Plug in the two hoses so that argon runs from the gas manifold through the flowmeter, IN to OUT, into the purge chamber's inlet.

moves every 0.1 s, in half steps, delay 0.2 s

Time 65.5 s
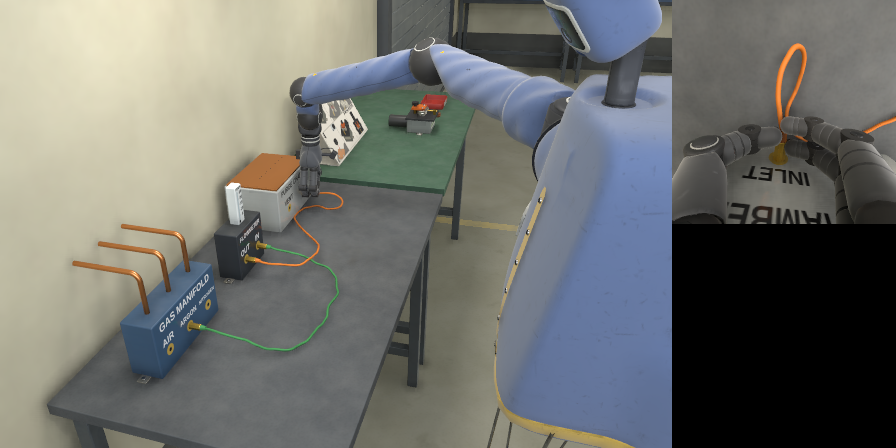C528 R471716696499600500480500402000t500486659i515505660m485512661e557594634

hold
R508494496t500518488i500489492m500483490
R511494496t500506495i500502497m500496495
Rt500488499i500519500m500512498
Rt500478499i500526500m500516498
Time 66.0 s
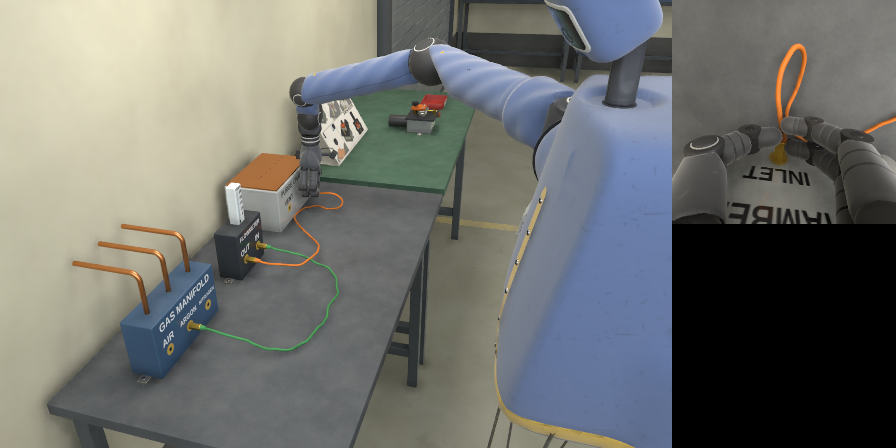C528 R471716696499600500480500402000t500486659i515505660m485512661e557594634

Rt500476501i500525501m500524500
R504492495500502500500t500485501i500516501m500516501
R511476493t500495500
R524454488m500502500
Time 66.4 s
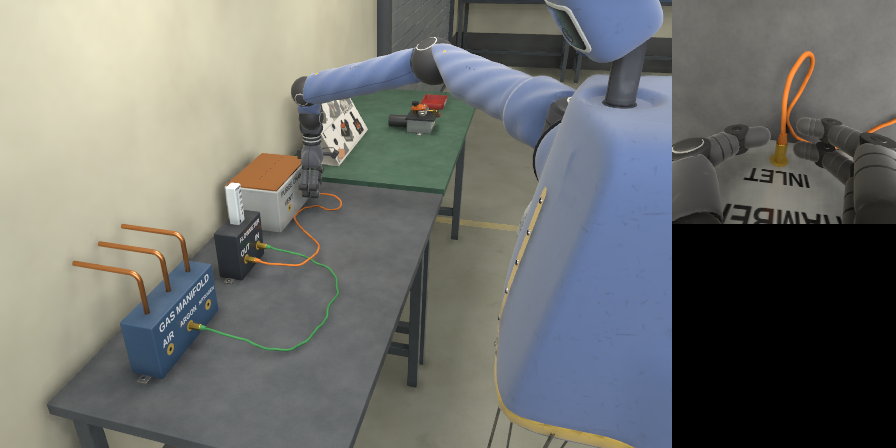C528 R472716696499600500480500402036t500468659i515527660m485526659e558594634

R552428482t500501500
R575414475
R590408469
R591410467e600472514
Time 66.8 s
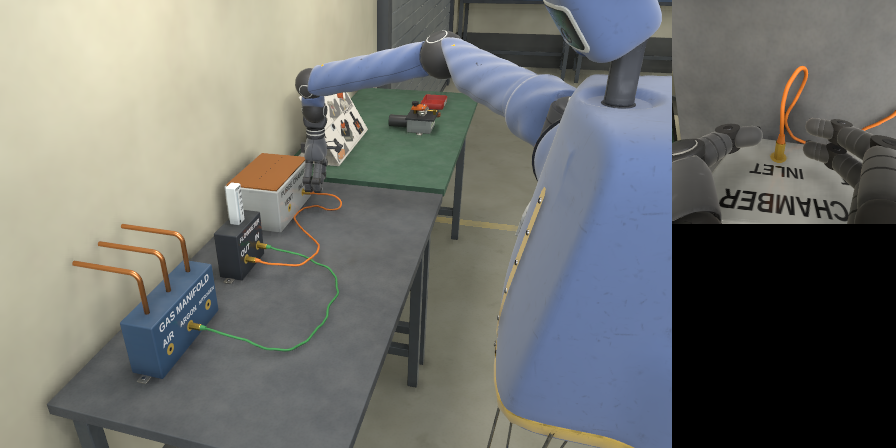C528 R477708694499600500479500402049t500463658i515534660m485535660e567589637

R583422471
R568436474498500496500
R552454479
R533468487
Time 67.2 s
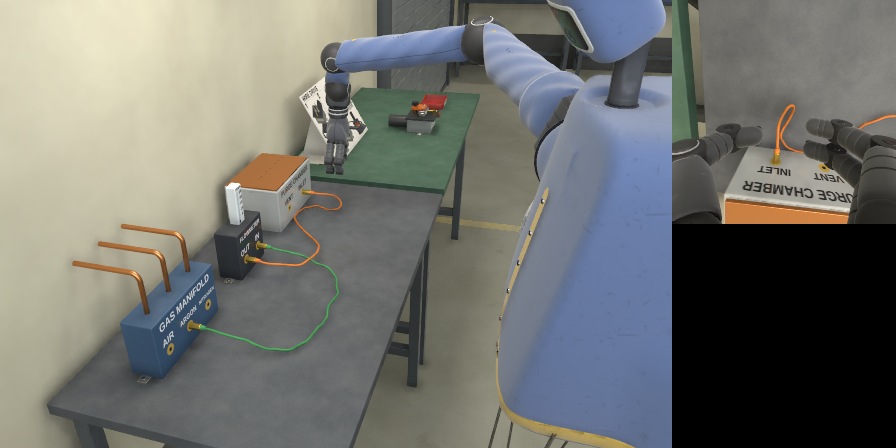C528 R495690688498600501479501402048t500464659i515534660m485535660e592583641

R516482492
R506490495
hold
hold
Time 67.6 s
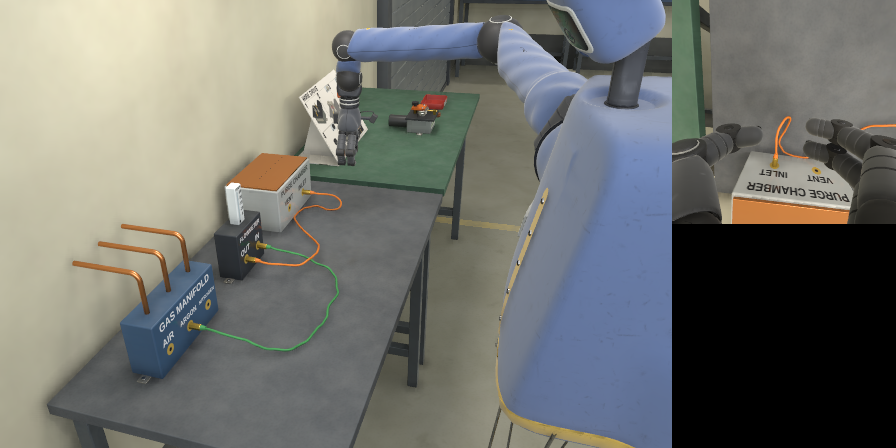C528 R502683686500600500479500402048t500464659i515534660m485535660e601583641

hold
hold
hold
hold
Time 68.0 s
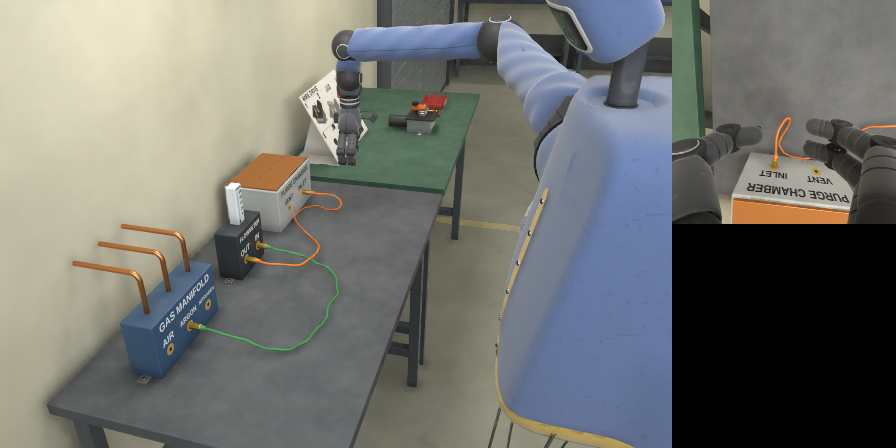C528 R503683686500600500479500402048t500464659i515534660m485535660e601583641

hold
hold
hold
hold
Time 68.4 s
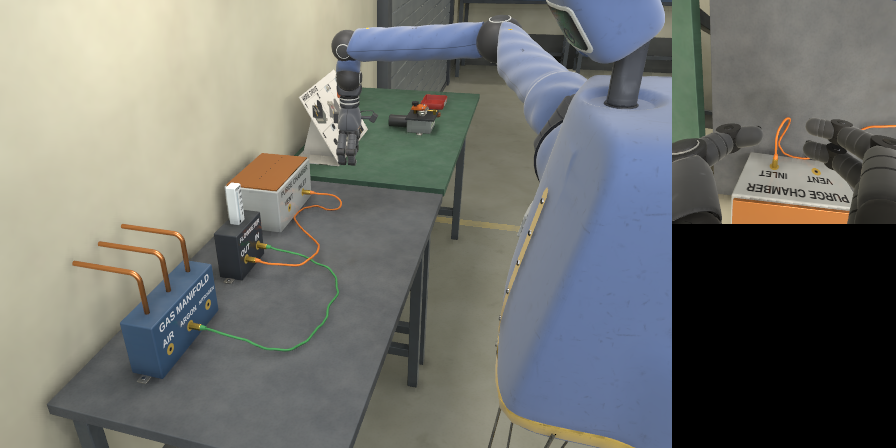C528 R503683686500600500479500402048t500464659i515534660m485535660e601583641

hold
hold
hold
hold
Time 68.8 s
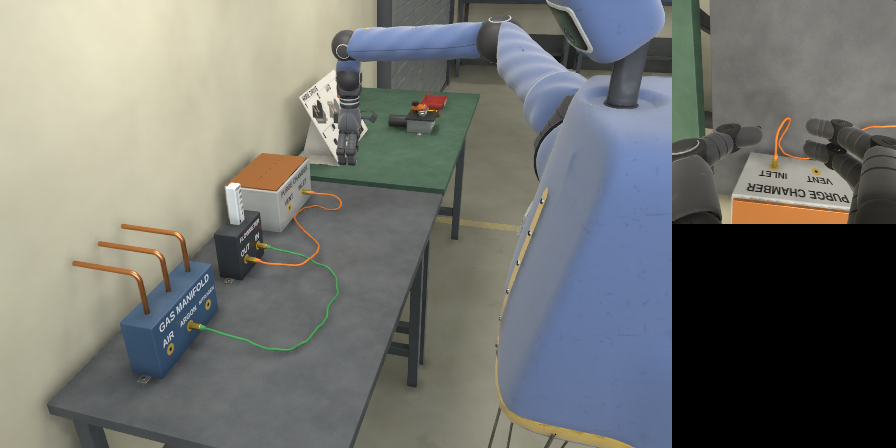C528 R503683686500600500479500402048t500464659i515534660m485535660e601583641

done
